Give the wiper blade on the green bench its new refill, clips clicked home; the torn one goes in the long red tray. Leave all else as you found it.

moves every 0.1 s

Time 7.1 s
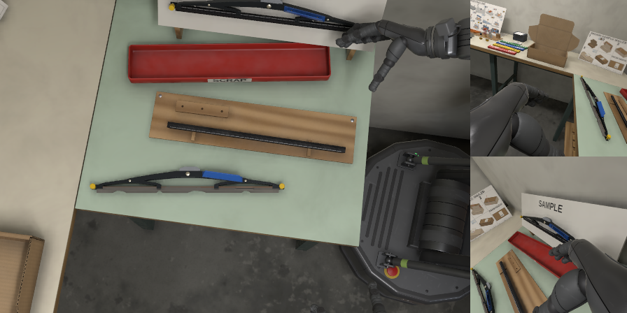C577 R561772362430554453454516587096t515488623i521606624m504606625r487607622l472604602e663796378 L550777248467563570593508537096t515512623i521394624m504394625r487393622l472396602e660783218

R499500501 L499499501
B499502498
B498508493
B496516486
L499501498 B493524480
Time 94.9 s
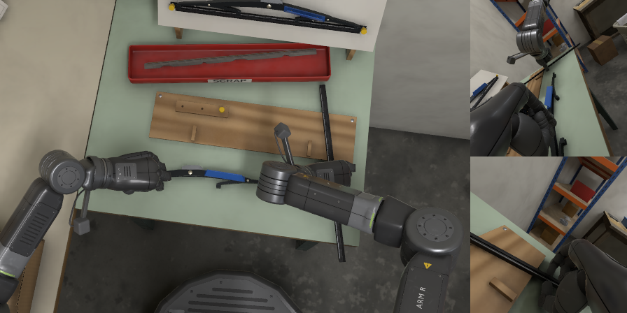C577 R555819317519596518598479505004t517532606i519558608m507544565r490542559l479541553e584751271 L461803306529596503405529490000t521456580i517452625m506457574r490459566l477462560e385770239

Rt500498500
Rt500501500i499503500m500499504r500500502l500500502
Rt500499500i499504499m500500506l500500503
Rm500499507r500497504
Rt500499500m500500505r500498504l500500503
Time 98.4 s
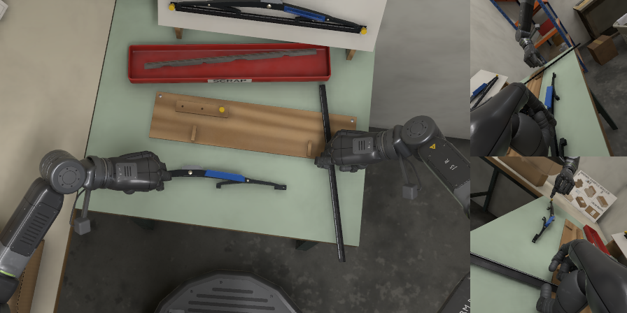C577 R554813318476597492403476506011t517528606i518565608m507543574r490540566l479539560e606727265 L461803306529596503405529490000t521456580i517452625m506457574r490459566l477462560e385770239

hold
R500499499500499500500
hold
hold
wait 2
R499498499
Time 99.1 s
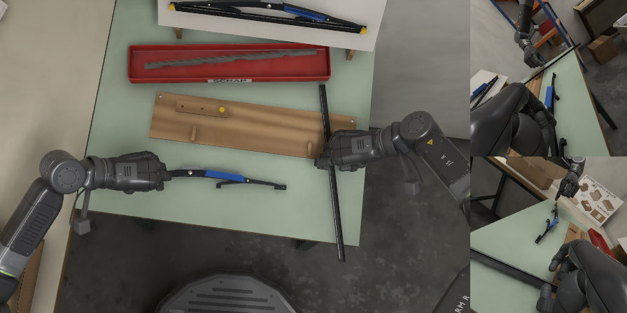C577 R554814318476597491403476502011t517528606i518565608m507543574r490540566l479539560e604728266 L461803306529596503405529490000t521456580i517452625m506457574r490459566l477462560e385770239

hold
hold
hold
R500503499501497500500
R499506499501494499500
R499508499500493499500
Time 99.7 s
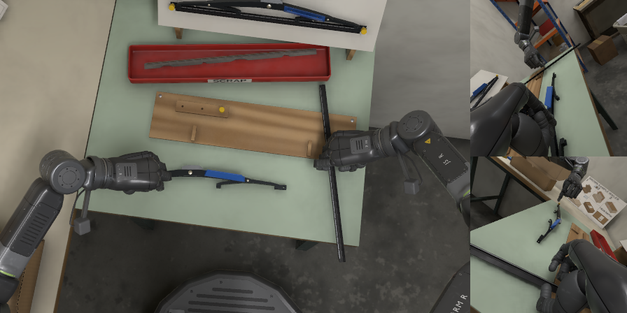C577 R554815318477597491403477498011t517528606i518565608m507543574r490540566l479539560e603729267 L461803306529596503405529490000t521456580i517452625m506457574r490459566l477462560e385770239

R499508499500493499500
R500508499
R500507499
R501504499
hold
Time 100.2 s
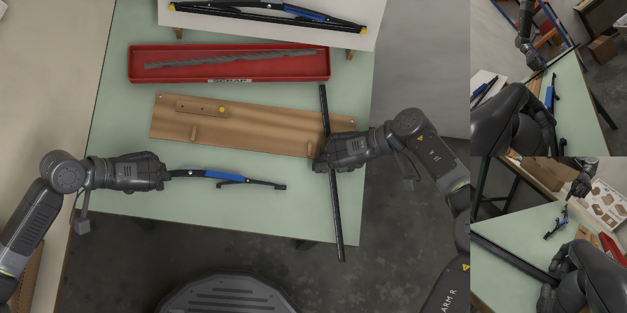C577 R554819318478597489403477492011t517528606i518565608m507543574r490540566l479539560e599732269 L461803306529596503405529490000t521456580i517452625m506457574r490459566l477462560e385770239

hold
Rt500503500i500497500
Rt500505500i500495500
hold
Rt500503500i500495500
Ri500495500
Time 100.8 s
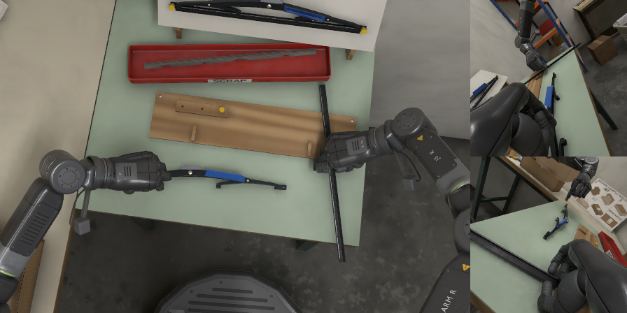C577 R554819318478597489403477492004t517533607i518561608m507543574r490540566l479539560e599732269 L461803306529596503405529490000t521456580i517452625m506457574r490459566l477462560e385770239

Rt500502500i500495500
Rt500498499i500499499
Rt501501498i501498498m500500498r500500498l500500498
Rt501502498m500500497r500500497
Rt501503499i501496499m500500497l500500497
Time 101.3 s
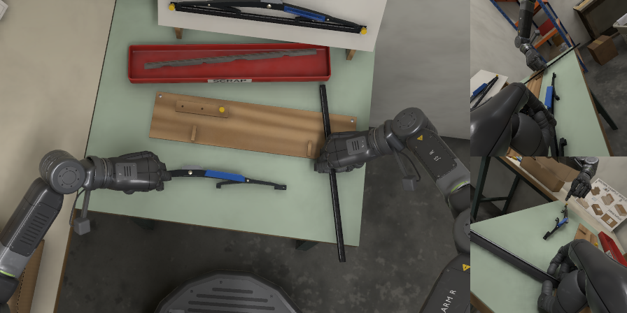C577 R553819318478597489403477492003t518533606i519558607m507543572r491540565l479540558e599732269 L461803306529596503405529490000t521456580i517452625m506457574r490459566l477462560e385770239

Rt500503499i500496499m500500497r500500497
Rt500503499m500500497r500500497l500500498
R500500499i501495498m500500497l501500498
Ri501495498m500500497r500500497l501501498
R500497499m500500497l500501498
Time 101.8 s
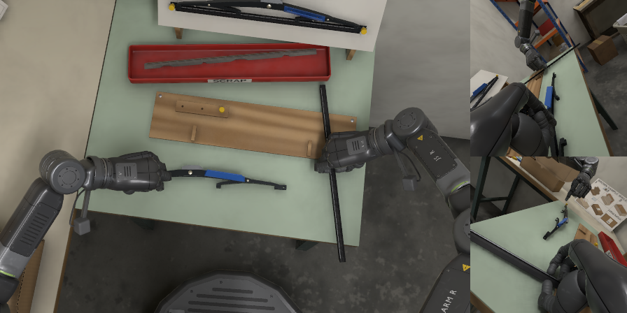C577 R554819318478597489403477492002t518534606i519558608m507543568r491540561l479540555e599732269 L461803306529596503405529490000t521456580i517452625m506457574r490459566l477462560e385770239

R500494499m500500497r499500497l500500498
R500490500m500500497r499501498l500500498
R500487499
R500482499m500501499r500501499
R500479499m500501499r500501499l500501499
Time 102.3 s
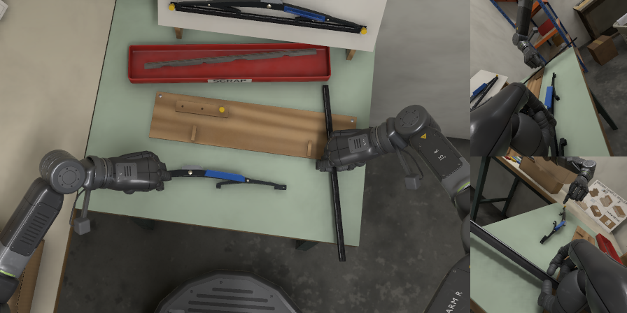C577 R554814318478597489403477492002t518533607i519557608m507544564r490541558l479540553e602728268 L461803306529596503405529490000t521456580i517452625m506457574r490459566l477462560e385770239

R500482499
R500487499
R500492499r500501499
hold
hold
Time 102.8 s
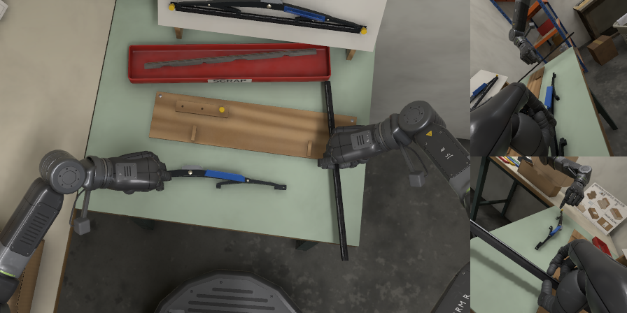C577 R554808318478597489403477492002t518533607i519557608m507545563r490542557l478541552e603725267 L461803306529596503405529490000t521456580i517452625m506457574r490459566l477462560e385770239

hold
R501499499500502501500
R502499499501506502500
R504498497501510503500
R507498496501514504500
R508499496502517505500
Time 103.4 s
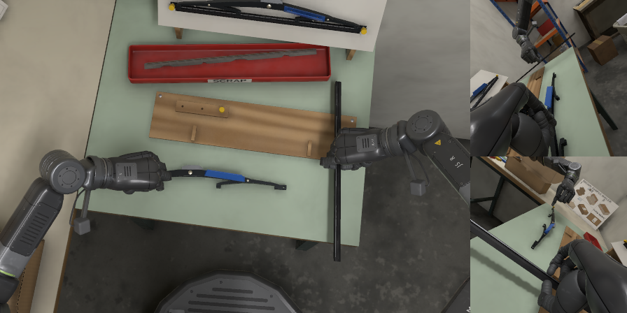C577 R555808317473596493404474505002t518533607i519557608m507545563r490542557l478541552e609725263 L461803306529596503405529490000t521456580i517452625m506457574r490459566l477462560e385770239

R508499496502518506500
R507498496502518506500
R507499496502518506500t499503498i500497498m500500501r500500501
R508499496502518506500
R508499496501518505500
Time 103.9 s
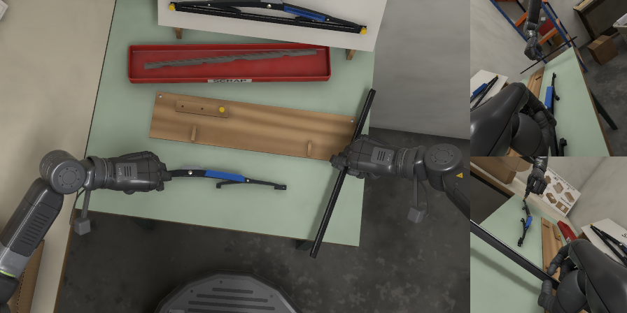C577 R559808316463593507414463535002t518533607i518557608m507544564r490542557l478541552e619727249 L461803306529596503405529490000t521456580i517452625m506457574r490459566l477462560e385770239

R508499496501518505500
R508499495502518506500 L500500500
R509499495502518505500 L502503506
R509499495500518503500 L505508513
R510499496499518500500 L507513520
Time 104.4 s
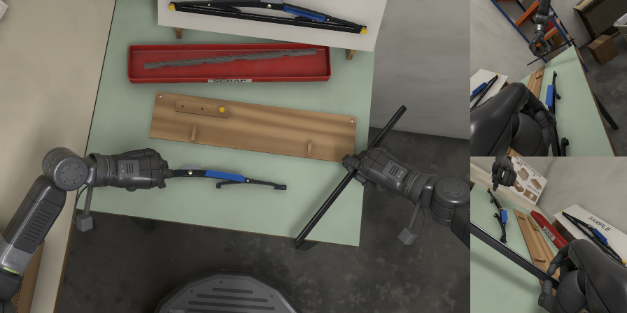C577 R563807315461589522433456560002t518534607i518557608m507544564r490542558l478541552e626730235 L462804308529596503405529490000t521456580i517452625m506457574r490459566l477462560e387771241

R510500496497518498500 L508516524
R511500496497518498500 L506515518
R511500495497518498500 L503512510
R511500494496518497500 L501511504
R511500494496518497500 L500510501501500500500
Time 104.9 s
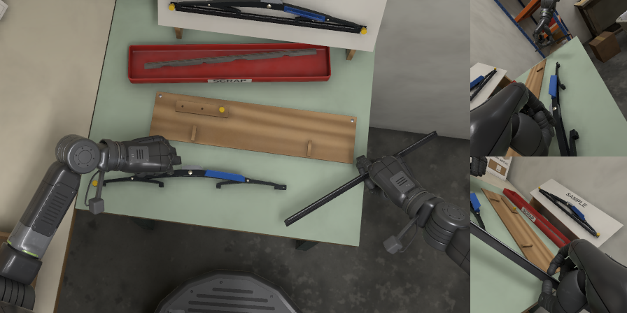C577 R570808313473592527456463581002t518534607i518557608m507544564r490542558l478541552e629732224 L465812316529596503405529490000t521456580i517452625m506457574r490459566l477462560e394774247

R512500495496518497500 L499510500
R512501496496518497500 L499509499
R514501497495517497500 L499508499
R516503497492515496500
R519504497488513495500
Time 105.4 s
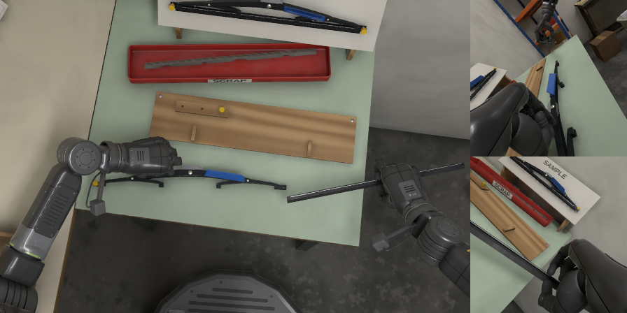C577 R578809310486596524482473595002t518534607i518557608m507544564r490542558l478541552e630735218 L465814317530595504405530490000t521456580i517453624m506457574r490459566l477462560e395775247

R519506497486511495500
R515506497487509496500 Li499498500
R510507498489508496500
R505509498493505497500 Li500499500
R501512499497502499500 Li499495502
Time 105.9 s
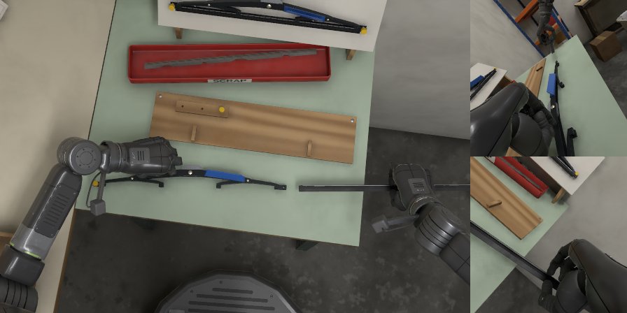C577 R586813307495600506496494600002t518534607i518557608m507544564r490542558l478541552e629734221 L465814317530595504405530490000t521456580i517453624m506457574r490459566l477462560e395775247

R497513499 Li499499501
R495512500 Li499496501
R496506501 Li500499500
R498502500
Li499497501
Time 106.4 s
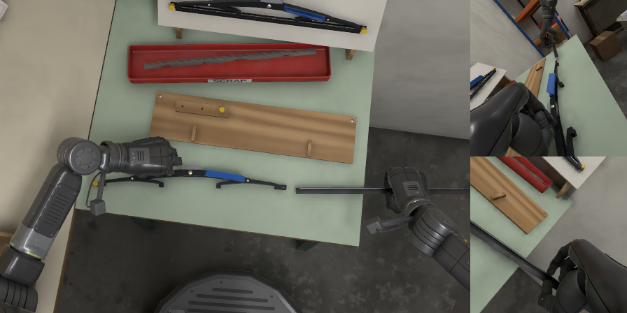C577 R584818306495600505497495600002t518534607i518557608m507544564r490542558l478541552e629737222 L465814317530595504405530490000t521456580i518454624m506457574r490459566l477462560e395775247

Li499497501
hold
Li499497501
R499499503 Li499496501
hold
hold
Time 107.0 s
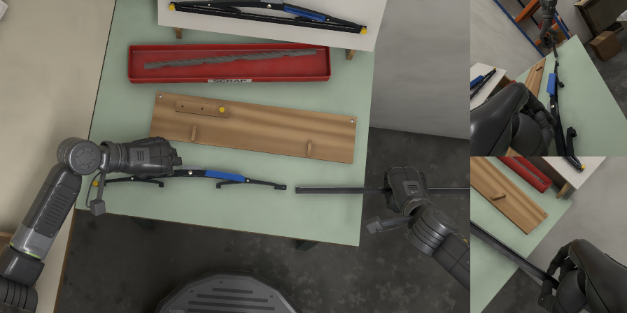C577 R584818307495600505497495600002t518534607i518557608m507544564r490542558l478541552e628737222 L465814317530595504405530490000t521456580i517453624m506457574r490459566l477462560e395775247

R500500501
hold
R499500501
R498500501499500499500
R496501501499501498500
R494502500
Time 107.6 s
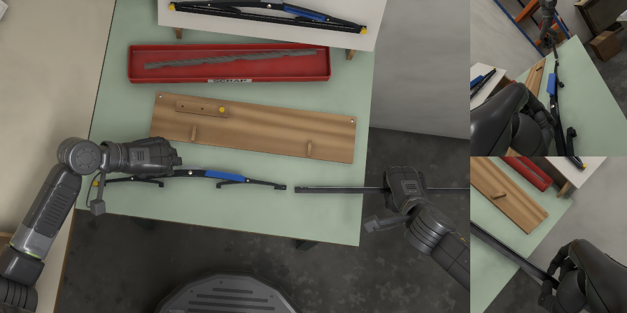C577 R584819307497600505498495600002t518534607i518557608m507544564r490542558l478541552e628737223 L465814317530595504405530490000t521456580i517454624m506457574r490459566l477462560e395775247

R493502500500501499500
R493502500500501499500
R492501500 Li499495502
R491500500
R491500501 Li499494502
